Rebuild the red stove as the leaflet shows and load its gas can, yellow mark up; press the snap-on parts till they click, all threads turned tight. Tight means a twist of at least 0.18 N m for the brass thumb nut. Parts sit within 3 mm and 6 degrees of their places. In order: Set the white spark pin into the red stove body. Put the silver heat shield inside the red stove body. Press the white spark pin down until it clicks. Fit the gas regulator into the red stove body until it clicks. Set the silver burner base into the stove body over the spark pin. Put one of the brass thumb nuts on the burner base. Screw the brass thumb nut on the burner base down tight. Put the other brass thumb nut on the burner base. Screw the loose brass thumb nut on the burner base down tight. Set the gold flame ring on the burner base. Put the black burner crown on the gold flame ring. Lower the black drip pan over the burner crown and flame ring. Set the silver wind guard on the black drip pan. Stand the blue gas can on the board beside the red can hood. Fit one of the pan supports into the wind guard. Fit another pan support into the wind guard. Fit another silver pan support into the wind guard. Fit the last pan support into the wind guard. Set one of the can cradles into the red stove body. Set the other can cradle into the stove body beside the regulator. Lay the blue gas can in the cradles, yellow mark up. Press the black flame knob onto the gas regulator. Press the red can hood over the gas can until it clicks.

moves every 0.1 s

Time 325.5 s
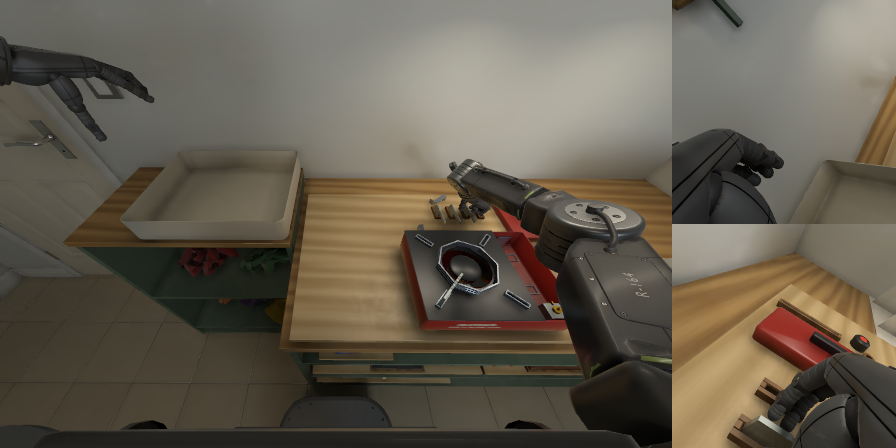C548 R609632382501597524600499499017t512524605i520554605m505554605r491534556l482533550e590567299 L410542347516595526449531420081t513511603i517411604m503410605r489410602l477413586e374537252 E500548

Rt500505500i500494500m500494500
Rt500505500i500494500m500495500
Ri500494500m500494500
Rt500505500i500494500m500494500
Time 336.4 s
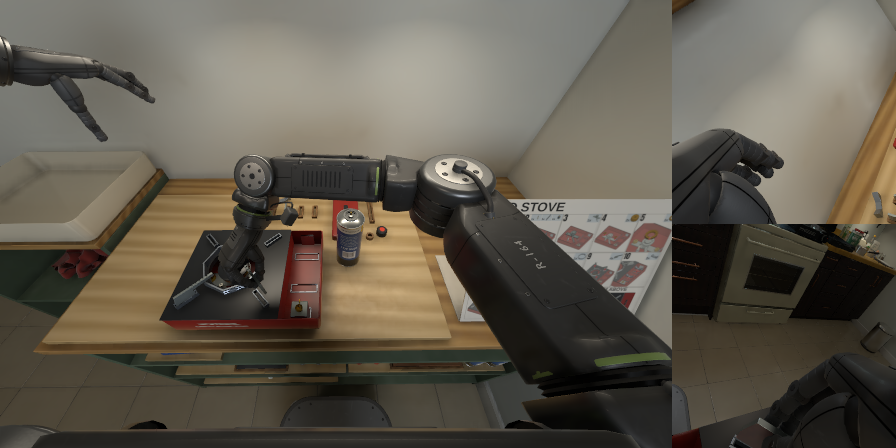C548 R460603302518597484427503432001t513532604i520544605m506545605r492536547l482535543e541555309 L411542347516595526449531420081t513511603i517411604m503410605r489410602l477413586e375537252 E500548

R490526492e480514495
R498519497
R501509499501500501500
R502502499
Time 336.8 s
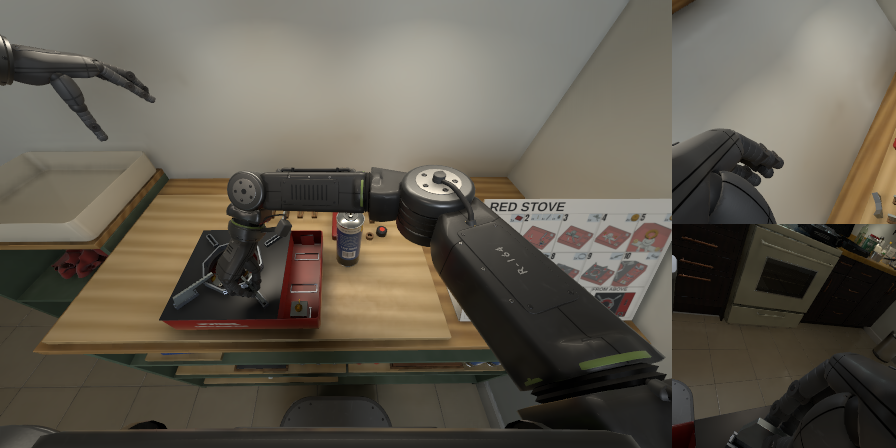C548 R458609301519597485430503429001t513532604i520544605m506545605r492536547l482535543e535559308 L411542347516595526449531420081t513511603i517411604m503410605r489410602l477413586e375537252 E500548

hold
hold
hold
R502499500500502502500
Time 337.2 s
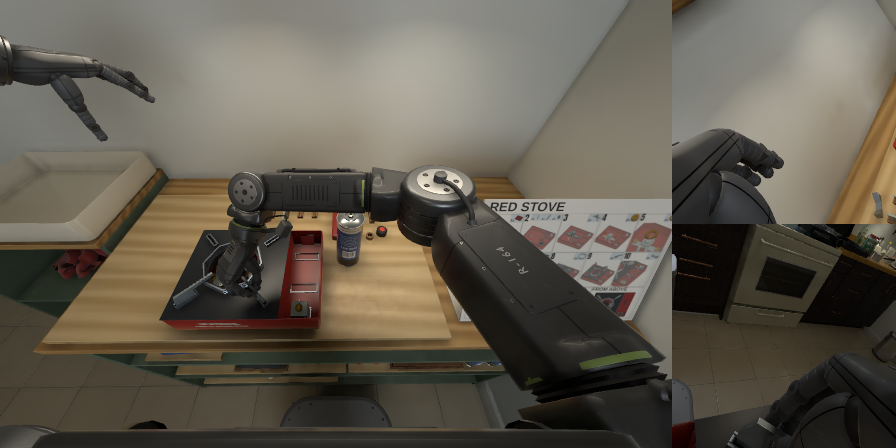C548 R458609301518597486430503429001t513532604i520544605m506545605r492536547l482535543e536559308 L411542347516595526449531420081t513511603i517411604m503410605r489410602l477413586e375537252 E500548

R502500500500504504500
R503504500t501512496i498494498
R502508500500502503500
R501511499
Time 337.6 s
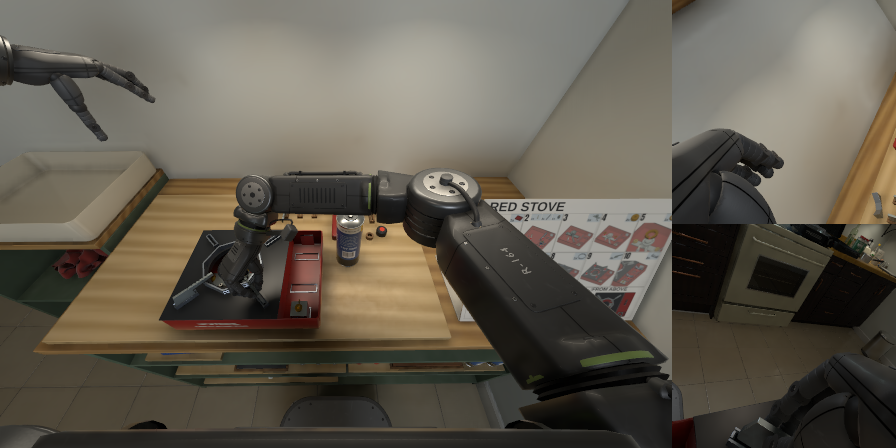C548 R458611301514598485427500431001t512532604i520545606m506545605r492536547l482535543e539560309 L411542347516595526449531420081t513511603i517411604m503410605r489410602l477413586e375537252 E500548

R501511499
R501508499
hold
hold
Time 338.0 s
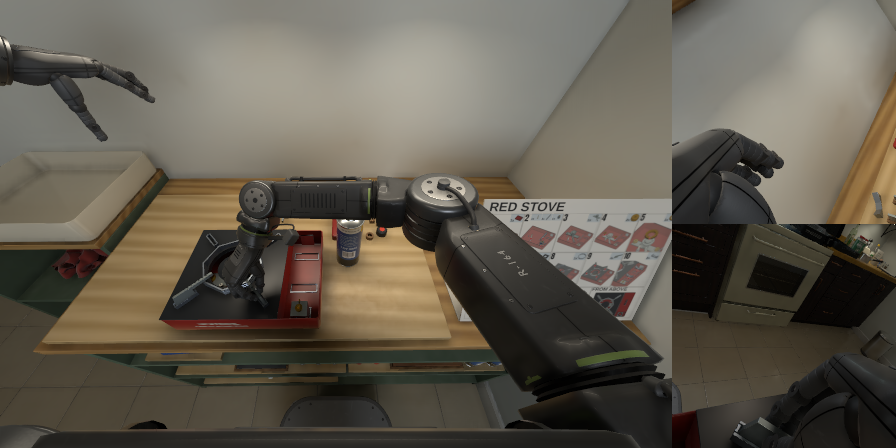C548 R458613301514598485427500432001t513532604i519545606m506545605r492536547l482535543e539562309 L411542347516595526449531420081t513511603i517411604m503410605r489410602l477413586e375537252 E500548

hold
Rt501506498i500497499m500497498
Rt501500500i500499500m500499500
Rt500499500i500501500m500501500
Rt500498500i499502500m500502500
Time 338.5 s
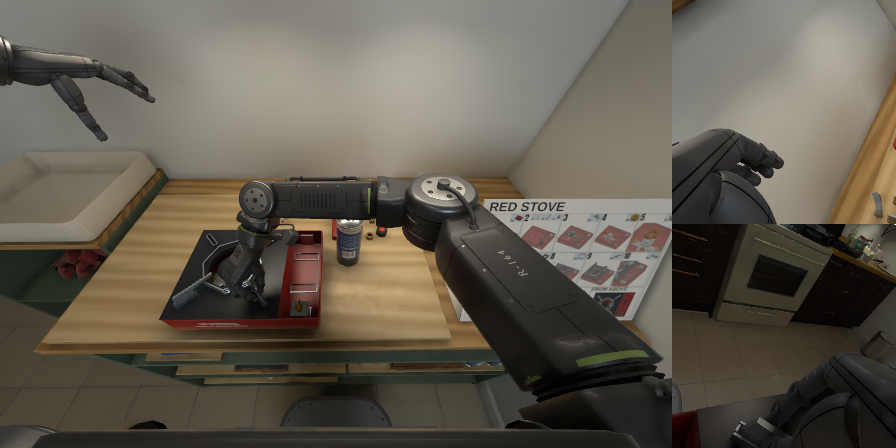C548 R458613301514598485427500432003t513530605i520545606m506546606r492536547l482535543e539562309 L411542347516595526449531420081t513511603i517411604m503410605r489410602l477413586e375537252 E500548

Rt500498500i500503500m500503500
Rt500498500i500503500m500503500
Rt500493500i500509500m500509500r500500501l500499502
Rt500495500r500498505
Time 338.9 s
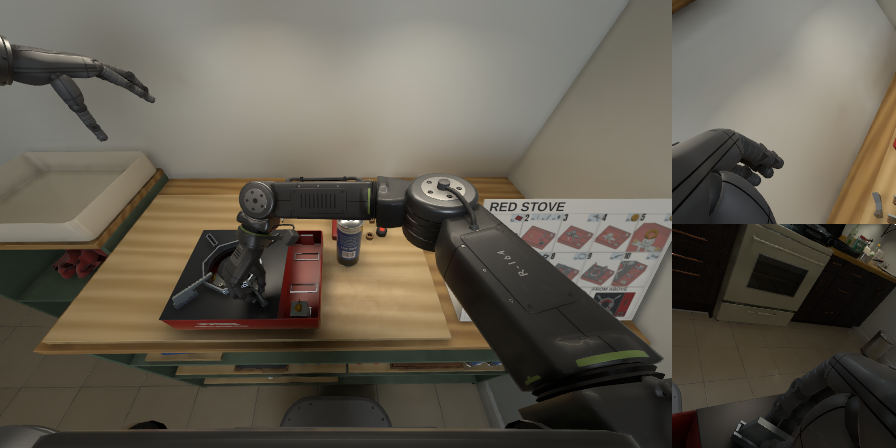C548 R458613301514598485427500432010t513527605i520549606m506550605r492536547l482535543e539562309 L411542347516595526449531420081t513511603i517411604m503410605r489410602l477413586e375537252 E500548

Rt500496500l501498505
Rr500499503l500500503
Rt500499500m499500500r500500502l500500503
Ri501500500r500500502l500500501
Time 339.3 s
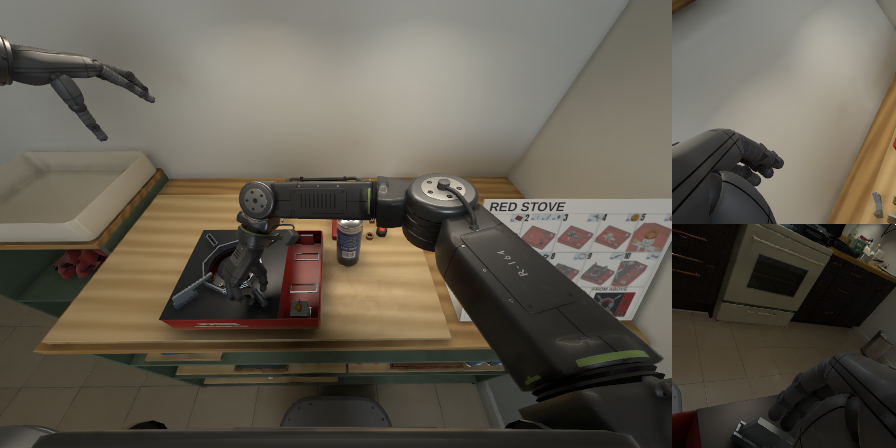C548 R458613301514598485427500432020t513523604i519556606m505556605r492534553l482534548e539562309 L411542347516595526449531420081t513511603i517411604m503410605r489410602l477413586e375537252 E500548

Rl500500501
Rr500500502l500500501
hold
Rr500500502l501499502
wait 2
Li501500500
Lr500507501l499500500
Li502500500m501500500r501531497l501517505
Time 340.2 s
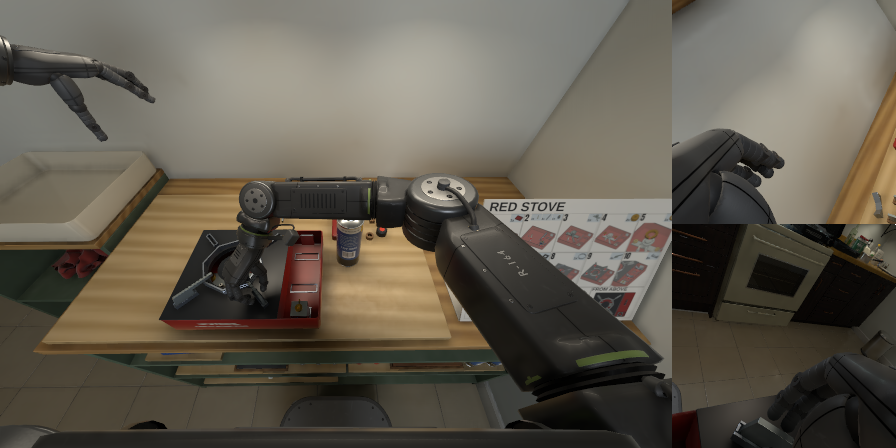C548 R458613301514598485427500432020t513523604i520556606m505556605r492534556l482533550e539562309 L411542347516595526449531420081t513511603i518412604m503410605r489414603l477414587e375537252 E500548

Lm502500500r502553476l504543498
Li502499500r502548460l506553476
Lr502526458l504536461
Ll502514467
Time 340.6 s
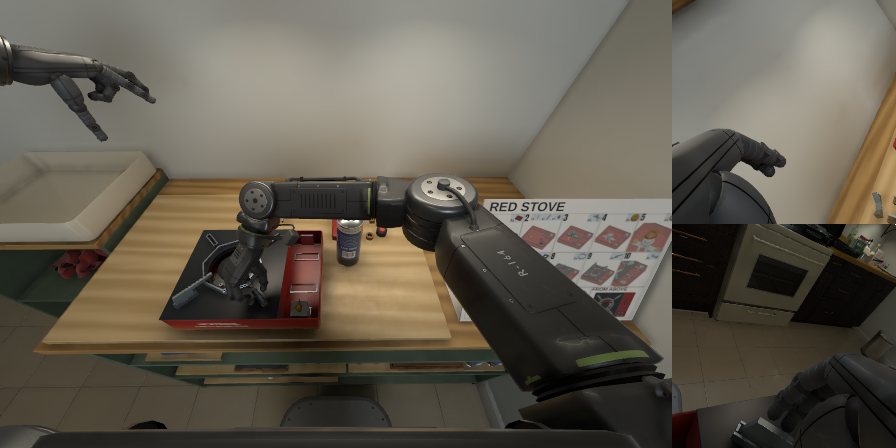C548 R458613301514598485427500432020t513523604i520556606m505556605r492534556l482533550e539562309 L411542347516595526449531420081t513511603i520411604m505410605r491467562l482468561e375537252 E500548

Ll500501483
Lr500499497l501500497
Lr500500498l501500498
hold
Lr500500499l500499498
Ll500500499
Ll500500499
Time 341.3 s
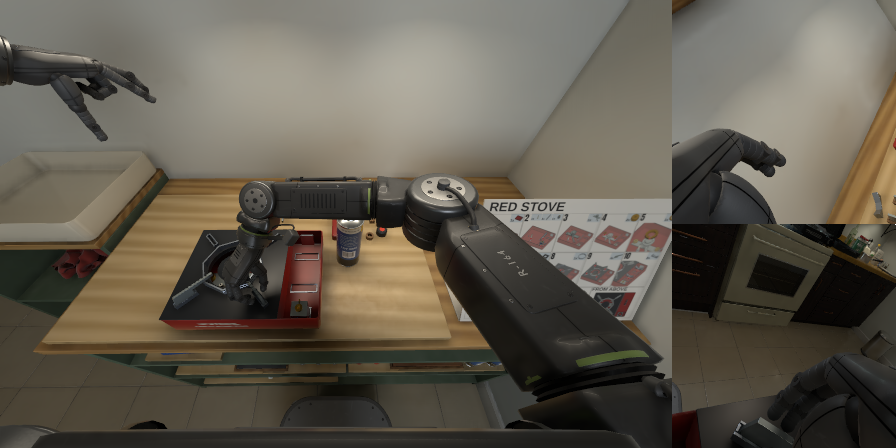C548 R458613301514598485427500432020t513523604i520556606m505556605r492534556l482533550e539562309 L411542347516595526449531420081t513511603i520411604m505410605r492466556l482467551e375537252 E500548

R501494499 L505505501501502501500t500490501i500508501m500506500
R501485499 L511514506502505503500t500484501i500513501m500511500
R506477500500502500500 L519527512503509505500t500484501i500513501m500512500
R514473503500505501500e518484504 L526539517505513507500t500487500i500511500m500512500
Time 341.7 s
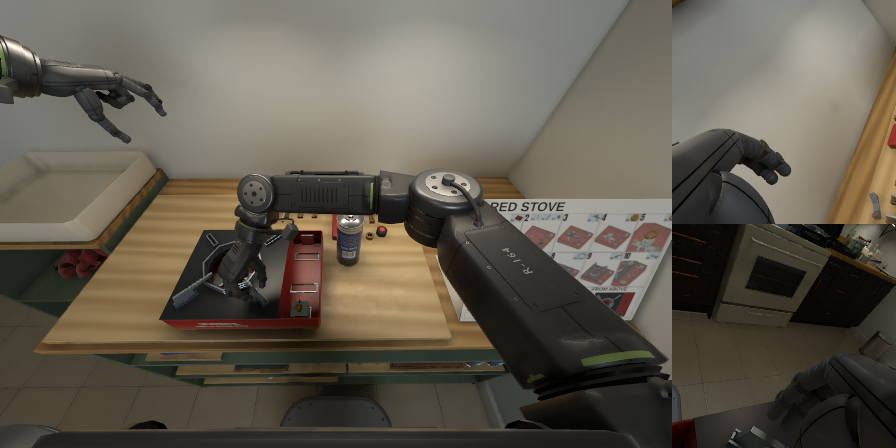C548 R459608301514598485426500432020t513523604i520556606m505556605r492534556l482533550e540561309 L415548350515595527443531424061t513496604i520424606m505421605r492466556l482467550e375538254 E500548

R527472508501510502500e537483505 L531547521506516508500t500487500i500511500m500512500
R542472513501515503500e556481504 L534550522507517508500t500486500i500510500m500512500
R554471517501520504500e570482500 L534551523507517508500t500487500i500511500m500512500
R560471519501522504500e575484494 L534552523507517508500t500496500i500511500m500512500
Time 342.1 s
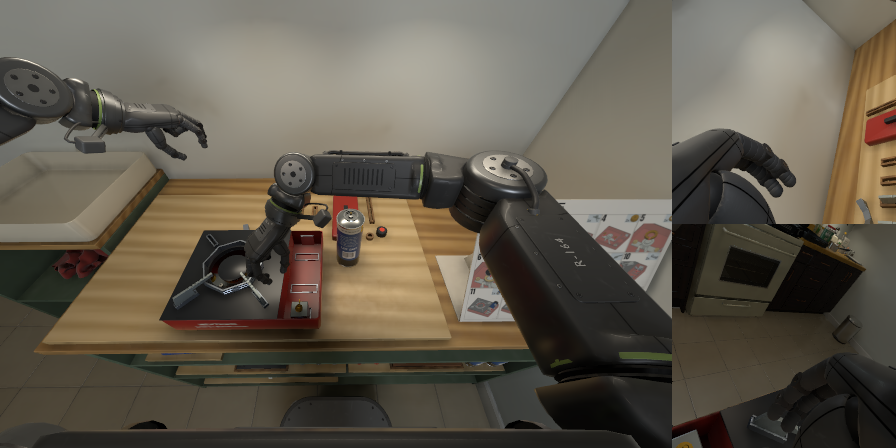C548 R470600305508598485417498444020t513523604i520556606m505556605r492534556l482533550e557554310 L424563357512594531428530437035t513482605i520435606m505434605r492466556l482467550e377538261 E500548

R561470519501523505500e575486487 L533552523507517509500t500497500i500506500m500505500
R561470519501523505500e573485480 L533552523507517509500t500498500i500505500m500505500
R561471519500523505500e570486474 L533552523507517509500t500496499i500503499m500502499
R561471519500523504500e566488469 L533552523507517508500t501487497i499508498m500507498r500500498l500500498
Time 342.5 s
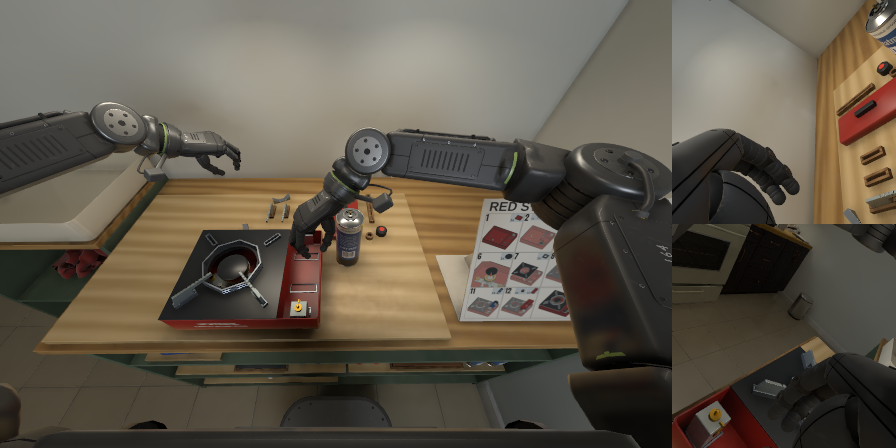C548 R492589313496599485404492472020t513523604i520556606m505556605r492534556l482533550e582548304 L436583367508593537413525458023t513478604i520444605m505442605r492466556l482467550e382541273 E500548

R561471519500523504500 L533552523507517509500t500498499i500502499m500502499r500499500l500500499
R562471519501523504500 L533552523507517509500t501490498i499505499m500505499r500500499l500500499
R562471519501523504500 L533552523507517509500t499506502i500496501m500499501r500500501l500500501e531528540
R561471519501523504500 L533552523507517508500i500497501e534530539
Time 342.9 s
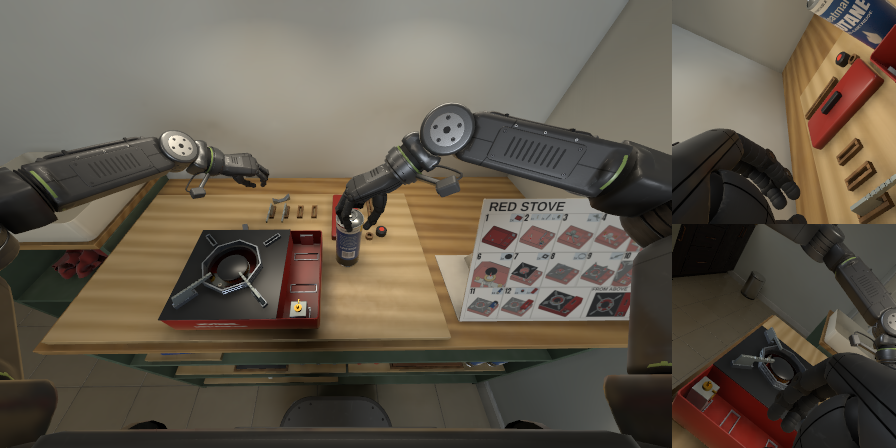C548 R513579320487599489401487499020t513523604i520556606m505556605r492534556l482533550e602546291 L447601375507590542404518479015t513473604i519446605m505445604r492466555l482467550e390549286 E500548

R560471519502523504500 L532551522507517508500
R560471519503523503500 L530549521506516508500
R560471518504523502500 L524544517505513507500
R560470518504523502500 L516537511504508504500
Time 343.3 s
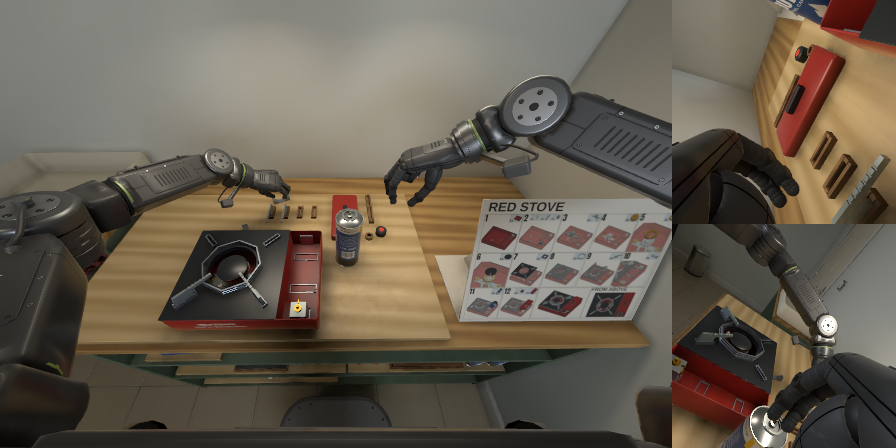C548 R533569327481598497405483526020t513523604i520556606m505556605r492534556l482533550e615545276 L456618382507588546401510497021t512478605i520444605m505444605r492466555l482467550e403560296 E500548

R559470518504523502500e520497465 L508526504503504502500
R558470518504523502500e517497467 L503514500
R558471518505523501500e513498472 L501505499
R558471518505523501500e511498474
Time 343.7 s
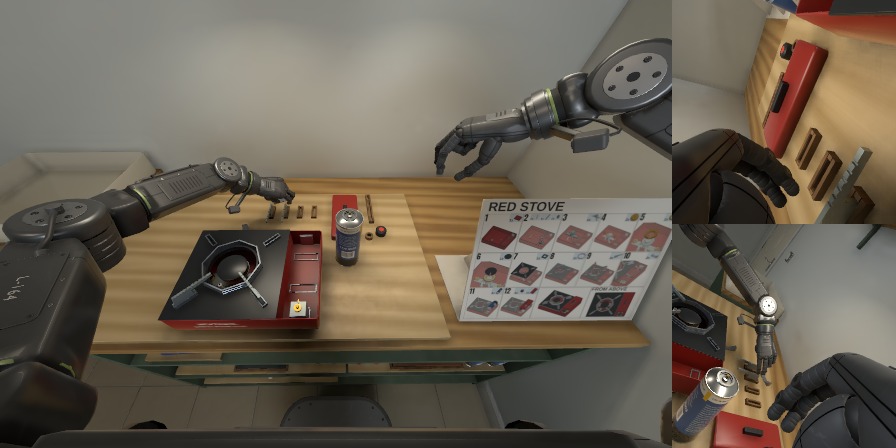C548 R554559334479598507416478550020t513523604i520556606m505556605r492534556l482533550e622545264 L458623384508587548400509500022t512478605i520444605m505444605r492466555l482467550e406565298 E500548

R558471518505523501500
R558471518504523501500
R558471518504523501500
R558471519505523502500
